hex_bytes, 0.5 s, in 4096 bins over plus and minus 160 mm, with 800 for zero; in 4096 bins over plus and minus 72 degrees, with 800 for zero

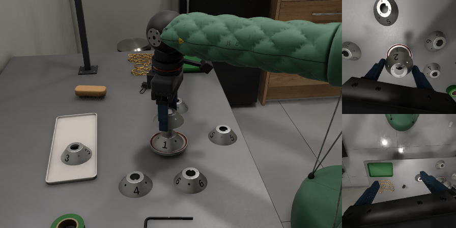R 154 241 1078, 0 100 0, 27 0 -96, 110. L -11 468 717, 0 100 0, -25 -1 -97, 74. Camera 556, -1 54 84, 100 1 0

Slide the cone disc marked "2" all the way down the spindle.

8027FB7FF8008008000008077FD88E8008008005AB
